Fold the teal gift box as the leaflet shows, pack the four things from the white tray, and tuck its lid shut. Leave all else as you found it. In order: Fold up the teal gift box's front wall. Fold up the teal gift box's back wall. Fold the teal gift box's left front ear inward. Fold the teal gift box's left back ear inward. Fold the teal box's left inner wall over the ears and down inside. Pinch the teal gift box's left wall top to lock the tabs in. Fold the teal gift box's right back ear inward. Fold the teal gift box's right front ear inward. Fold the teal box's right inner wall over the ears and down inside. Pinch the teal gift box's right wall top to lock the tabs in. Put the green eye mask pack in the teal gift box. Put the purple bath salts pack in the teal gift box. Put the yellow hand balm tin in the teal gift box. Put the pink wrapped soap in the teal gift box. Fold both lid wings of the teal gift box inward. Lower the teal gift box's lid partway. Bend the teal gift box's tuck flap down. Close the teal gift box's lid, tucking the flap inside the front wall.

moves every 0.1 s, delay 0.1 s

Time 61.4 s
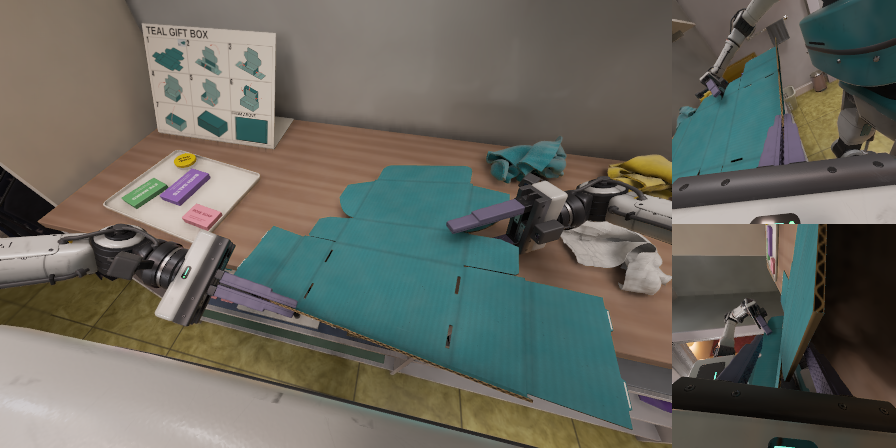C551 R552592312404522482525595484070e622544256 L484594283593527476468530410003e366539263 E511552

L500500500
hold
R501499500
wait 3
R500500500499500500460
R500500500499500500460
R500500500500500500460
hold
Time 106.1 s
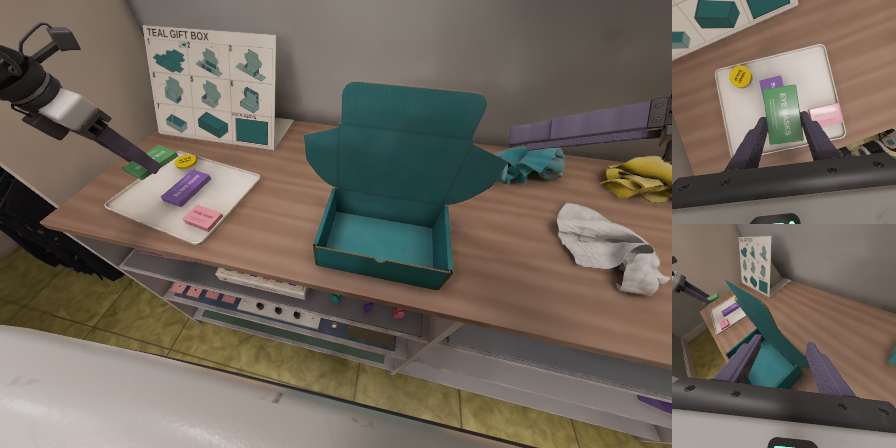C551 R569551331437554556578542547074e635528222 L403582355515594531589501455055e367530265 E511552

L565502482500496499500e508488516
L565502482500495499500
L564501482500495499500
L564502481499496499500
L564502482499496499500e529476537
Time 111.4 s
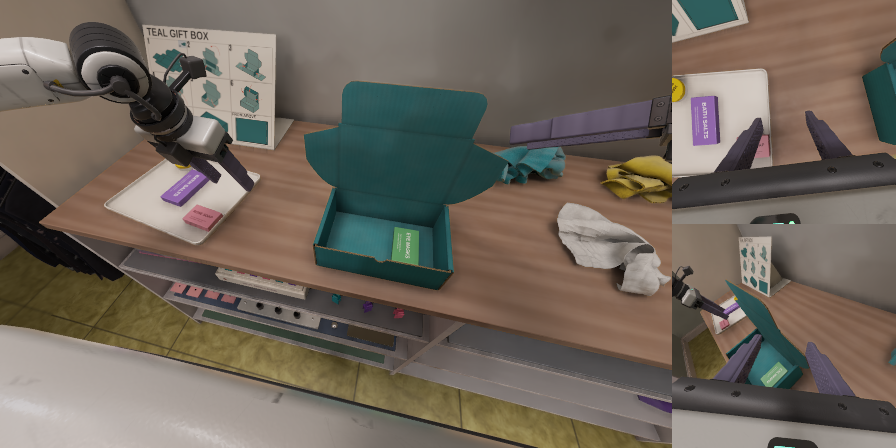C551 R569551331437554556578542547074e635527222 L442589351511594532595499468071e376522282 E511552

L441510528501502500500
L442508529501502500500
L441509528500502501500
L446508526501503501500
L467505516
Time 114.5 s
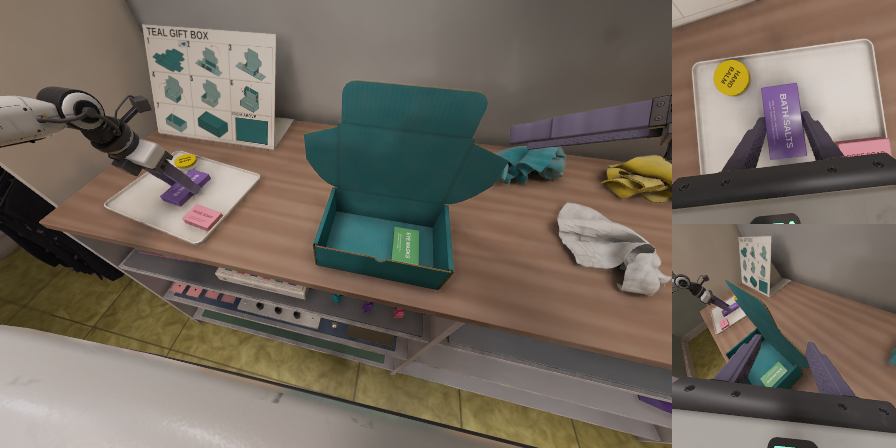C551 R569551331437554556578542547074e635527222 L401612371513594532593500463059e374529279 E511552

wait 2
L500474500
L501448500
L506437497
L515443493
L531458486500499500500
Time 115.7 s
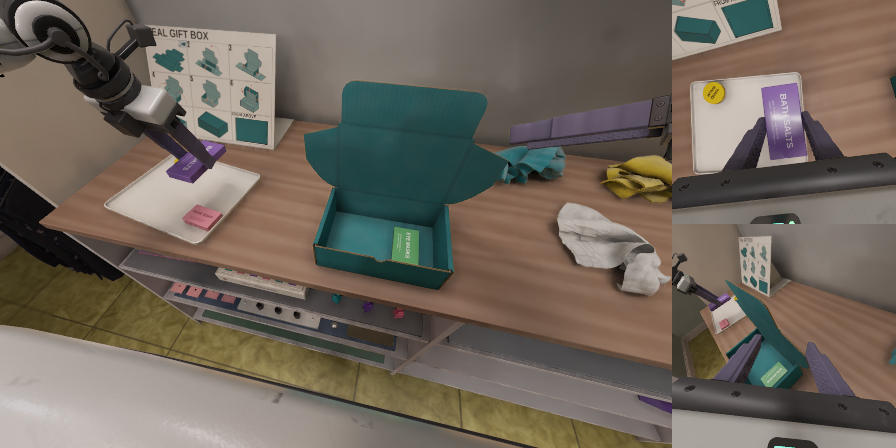C551 R569551331437554556578542547074e635527222 L429581357511594533594501467059e373522277 E511552

L559502472499497499500
L559502472500497499500e522483524
L559502472500497499500e528481527
L559501472e534480529
L559502474499498499500e542481531
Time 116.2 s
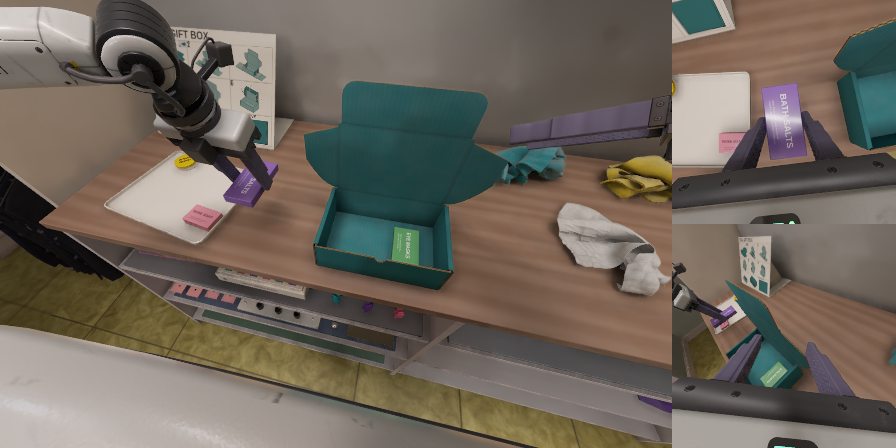C551 R569551331437554556578542547074e635527222 L462583342509594533596501472059e385514289 E511552

L560502478499497499500e550482531
L562503483e558486530
L564503488500498499500e562488526
L565503491500498499500e565493522
L561507493500498499500e562498516
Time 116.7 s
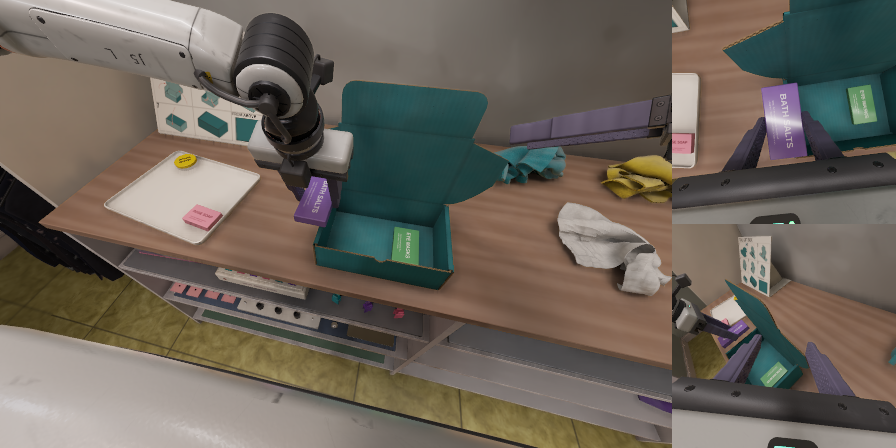C551 R569551331437554556578542547074e635527222 L499584331507594533597501477059e421504308 E511552

L543523496
L523540498
L509548500
L502549501
L499540501
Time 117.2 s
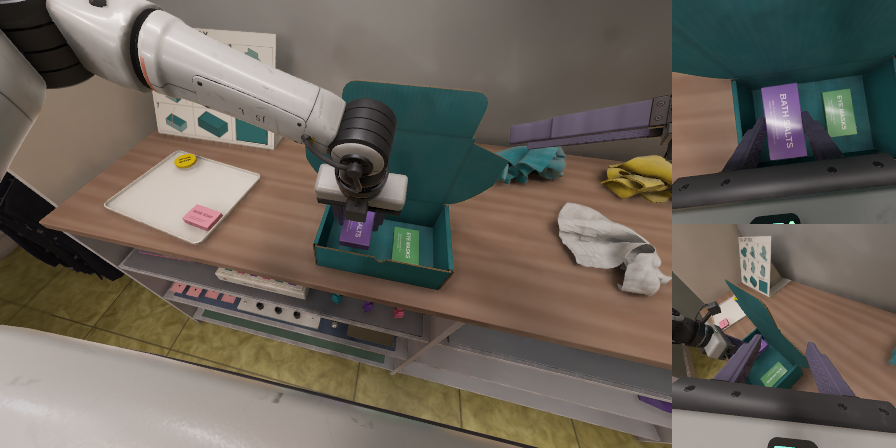C551 R569550331437554556578542547074e635527222 L512602329507594533598500478059e437511313 E511552

L499527500500500500511e505512503
L500513500
L500504500
hold
hold
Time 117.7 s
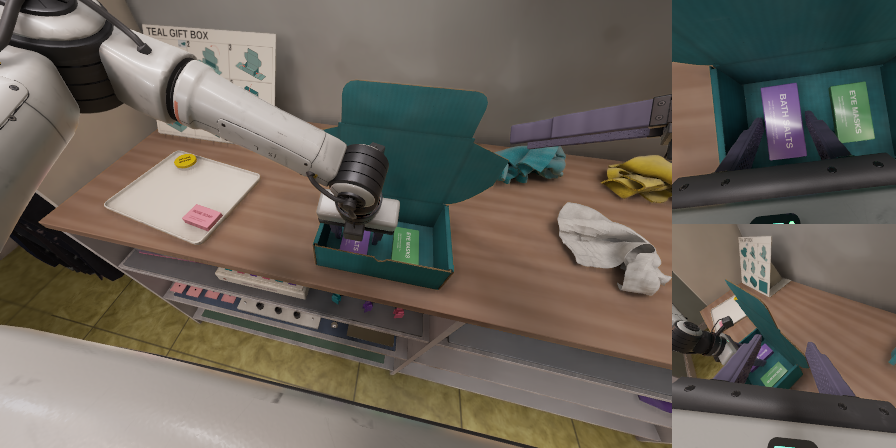C551 R569550331437554556578542547074e635527222 L512612330507594533598500478070e439517314 E511552

hold
L500474500
L499449500500500500505
L495440500
L488445501501500500500e480471488
L469463503503500499500e463479487
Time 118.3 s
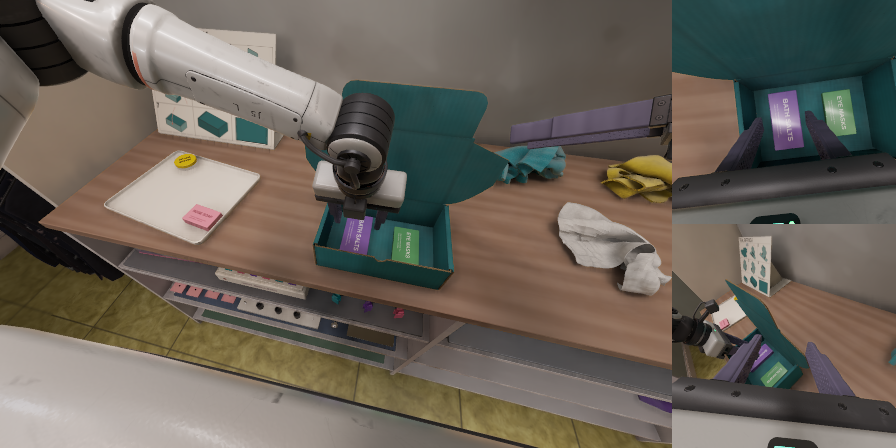C551 R569550331437554556578542547074e635527222 L511595330508594533598500478070e435509312 E511552

L449481505505500499500e445491485
L438493508505500499500e437501481
L437498511505500499500e436509476
L439501517505500500500e439514472
L442503524505500500500
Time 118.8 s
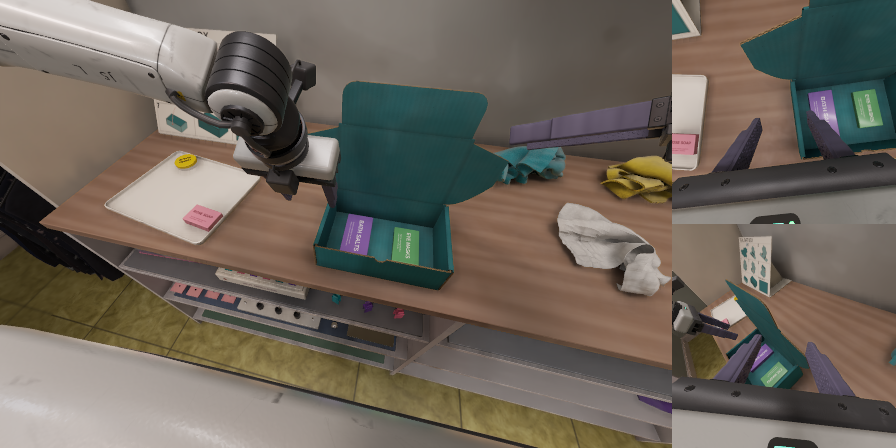C551 R569551331437554556578542547074e635527222 L485584333510591541597499478075e405505302 E511552

L445505531504500500500
L446507535503499500500
L448507537503499500500e469520473
L448507537503500500500e475516474
L448507537504500500500
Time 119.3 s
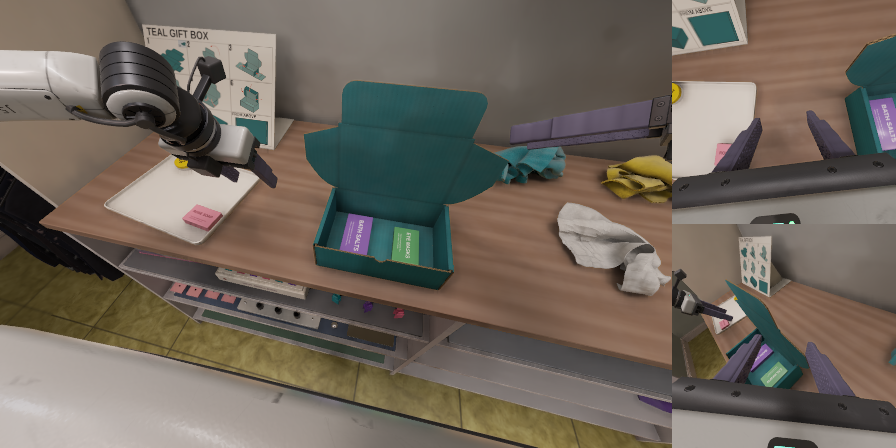C551 R569551331437554556578542547074e635527222 L455586350511587547597499478075e380517286 E511552

L448507537504500500500
L449507537504500500500
L449506537504500499500
L448506537504500499500
L448506537504499500500e500501500
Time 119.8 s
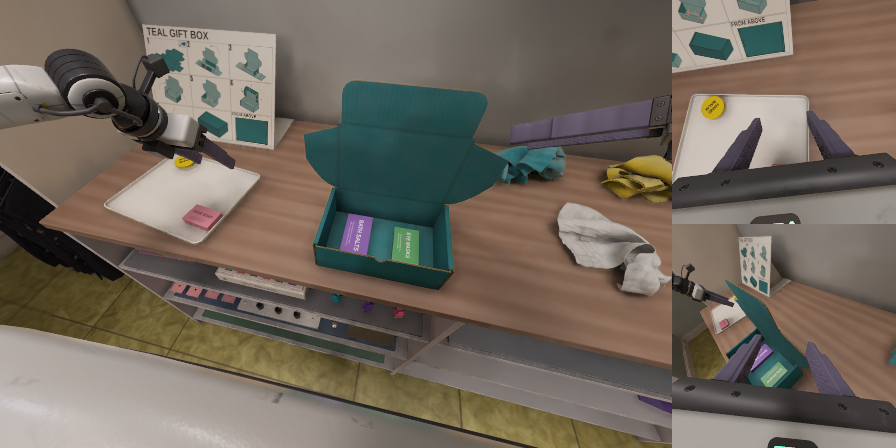C551 R569551331437554556578542547074e635527222 L427590371513584553597499477075e372525276 E511552

L449507537504499500500
L450505538504500500500
L449507537504500500500
L453506535504500500500
L471503522
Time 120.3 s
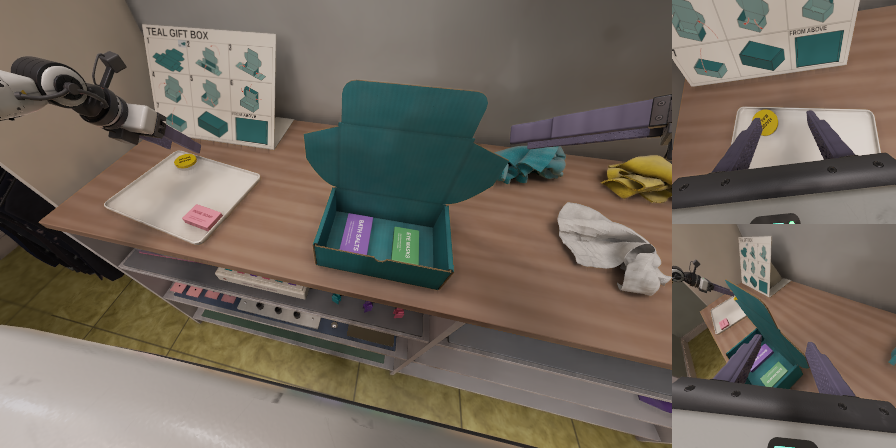C551 R569550331437554556578542547074e635527222 L395594393514580559597500478075e376528282 E511552

hold
hold
hold
hold
hold
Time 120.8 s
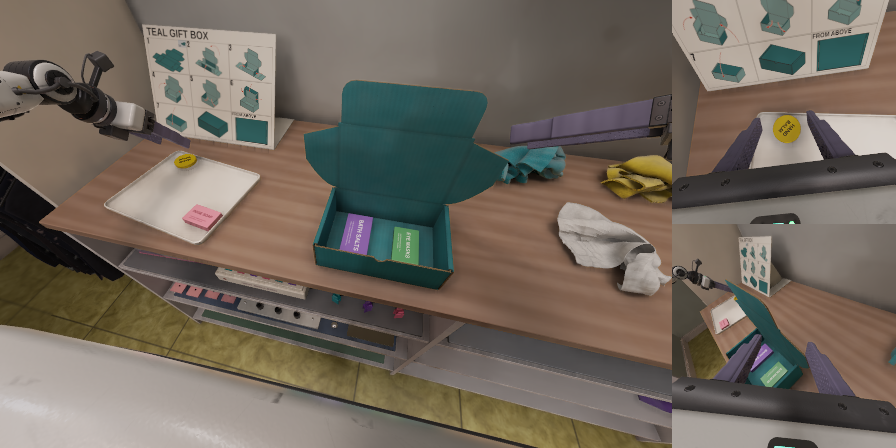C551 R569550331437554556578542547074e635527222 L391594397513579560597500478075e376528283 E511552

hold
L500501500
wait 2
L501500500
hold
L500511500
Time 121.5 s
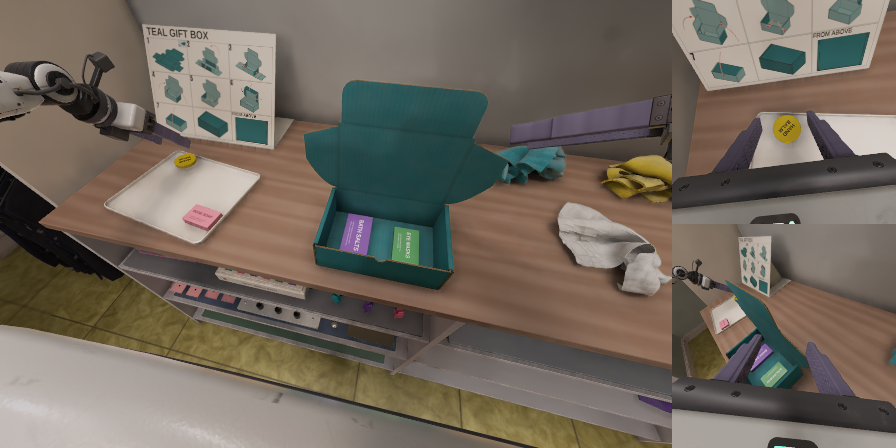C551 R569550331437554556578542547074e635527222 L391595397513579560597500478075e376528283 E511552

L500529500
L500539500
L500535500
L500522500
L500509500
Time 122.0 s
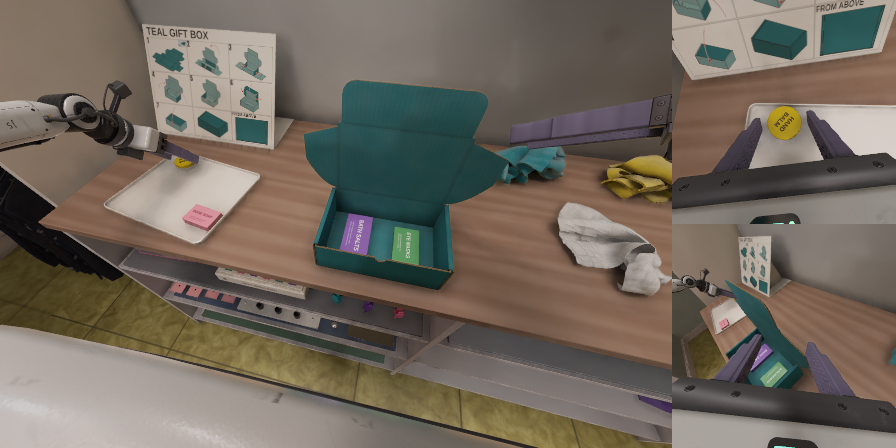C551 R569550331437554556578542547074e635527222 L391610397513579560597500478075e378533286 E511552

hold
hold
L500500500500500500497
hold
hold
L500500500500500500497
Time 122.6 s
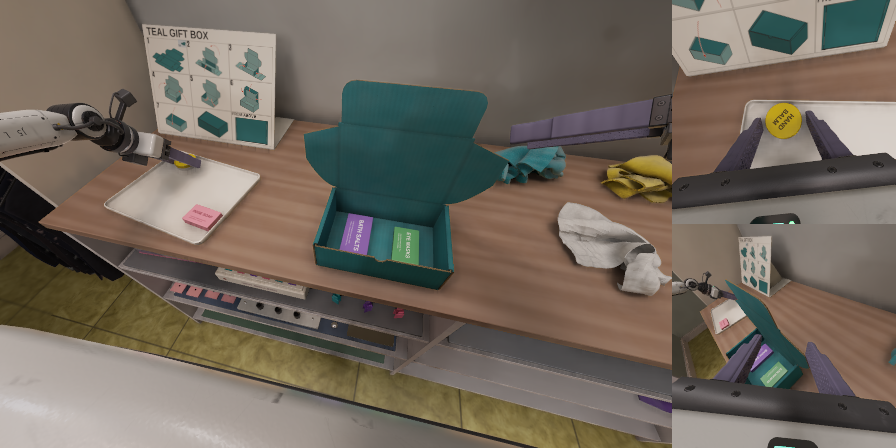C551 R569550331437554556578542547074e635527222 L391611397513579560597500478072e378533286 E511552

hold
L500500500500500500497
hold
L500500500500500500497
hold
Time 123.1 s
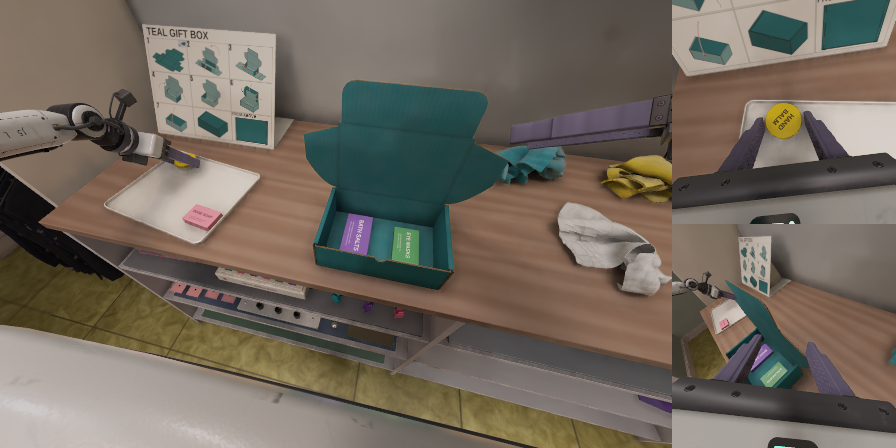C551 R569550331437554556578542547074e635527222 L391611397513579560597500478063e378533286 E511552

L500500500500500500497
hold
L500500500500500500497
hold
L500500500500500500497
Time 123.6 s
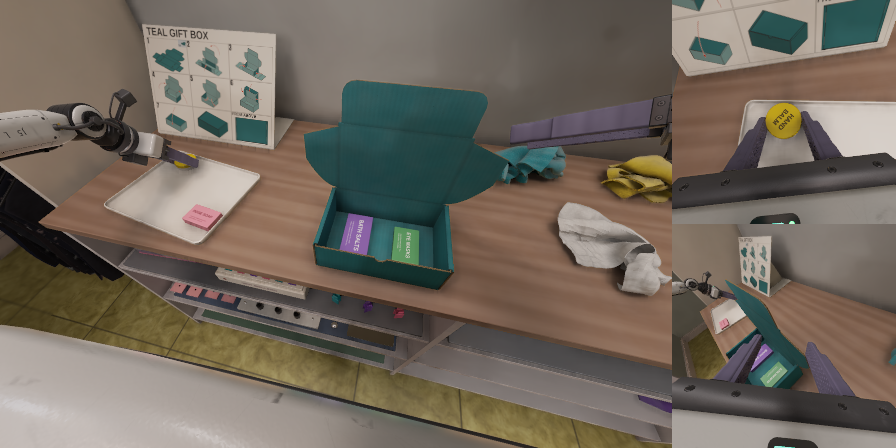C551 R569550331437554556578542547074e635527222 L391611397513579560597500478056e378533286 E511552

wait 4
L500473500e497488494
L501447499e494480491
L506438496
L513444490
L528458480
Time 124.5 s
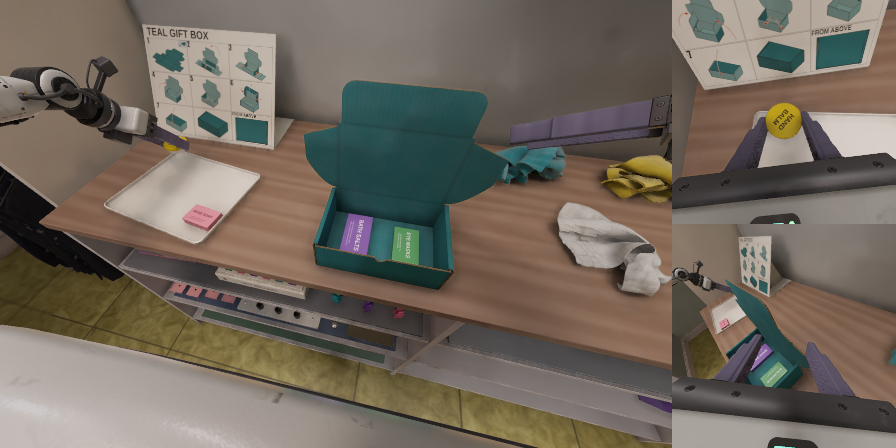C551 R569550331437554556578542547074e635527222 L392593396513579560597500478056e376527282 E511552

L542475470
L550489465
L553498463
L554502462
L554503461e498498496
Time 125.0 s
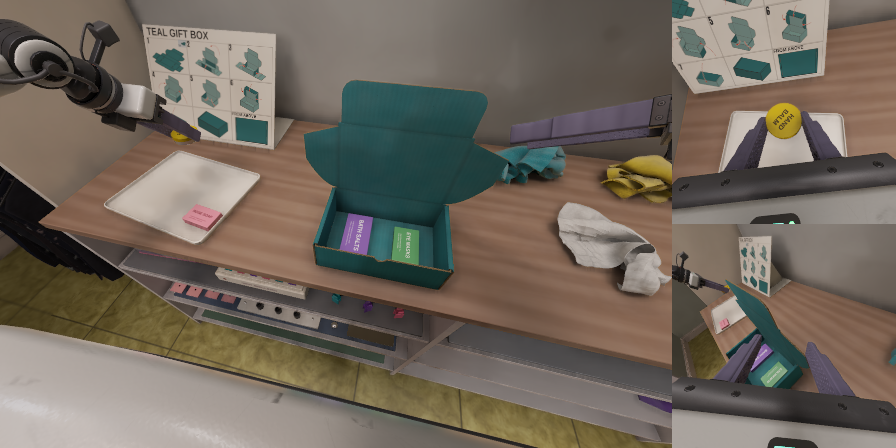C551 R569550331437554556578542547074e635527222 L414580380513579560598501478056e371526273 E511552

L554504461e502494503
L554503461
L554503462
L554503462
L554503462e521482528
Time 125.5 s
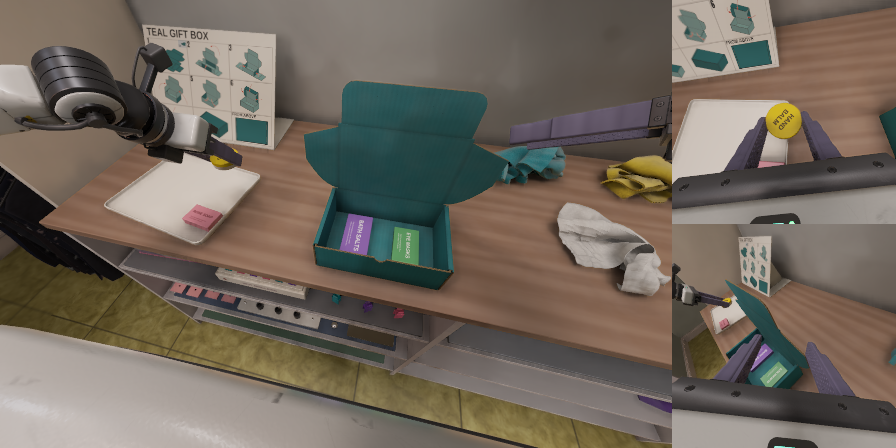C551 R569551331437554556578542547074e635527222 L443582359513578561598501478056e373523276 E511552

L554502462e528478533
L554502463e537477537
L555503464e548479541
L557503469e559480542
L560502476e568482539
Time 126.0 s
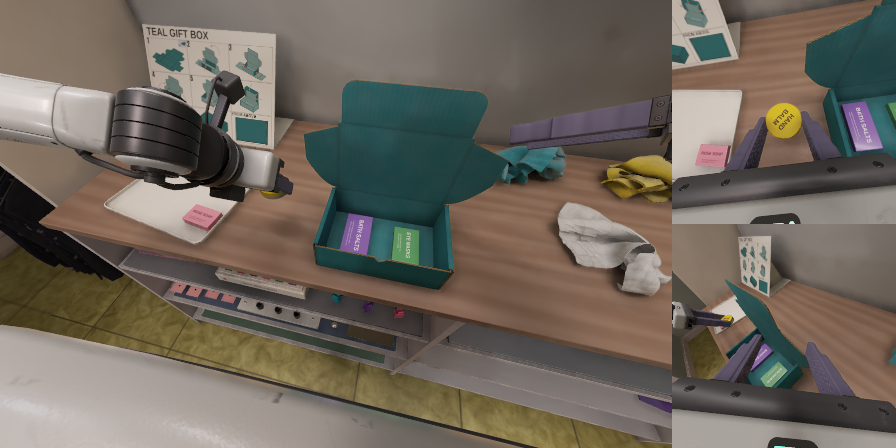C551 R569551331437554556578542547074e635527222 L473583338513579560597501478056e391512295 E511552

L563502482e574488532
L565502487e575493524
L565503489e573497516
L565502489e569502509
L566502489e567504502
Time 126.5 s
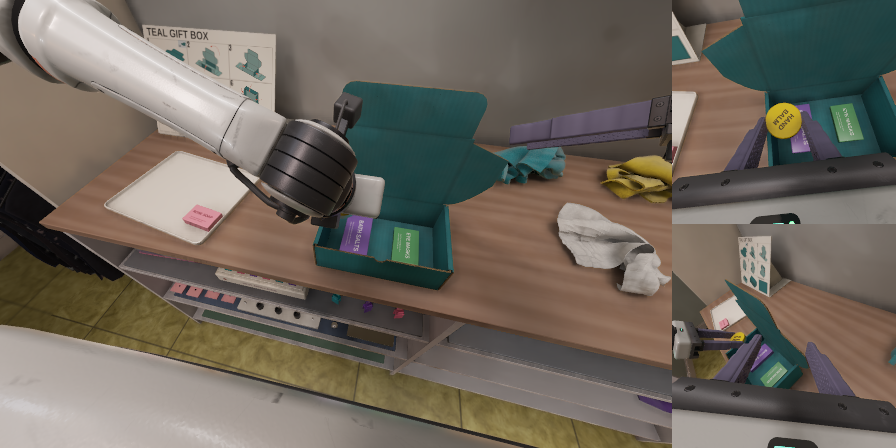C551 R569551331437554556578542547074e635527222 L507584328513579560598501478056e431506311 E511552

L563504490e562506497
L553514492e553513495
L539527495e541520496
L521540498e526525499
L506547500e514527502
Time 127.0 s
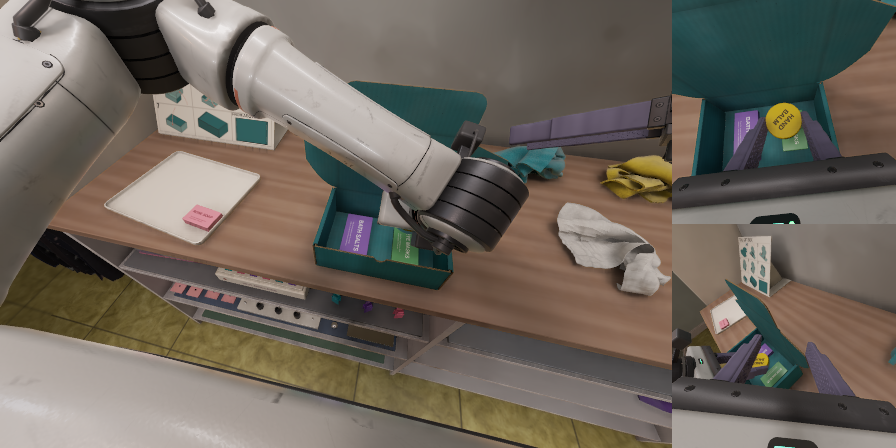C551 R569551331437554556578542547074e635527222 L537591323512579560598501479056e463512309 E511552

L499541500
L499528500500501499511
L500514500
hold
L500502500
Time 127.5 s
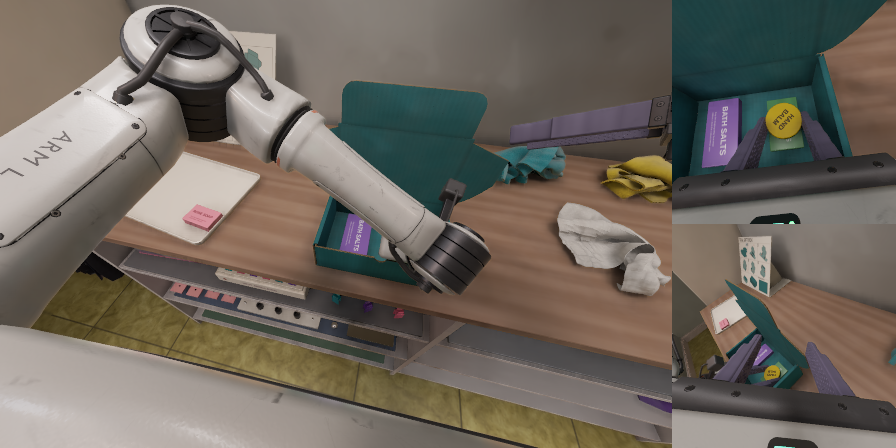C551 R569551331437554556578542547074e635527222 L539608323514579560598500478056e468522310 E511552

hold
hold
hold
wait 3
L499499501
hold
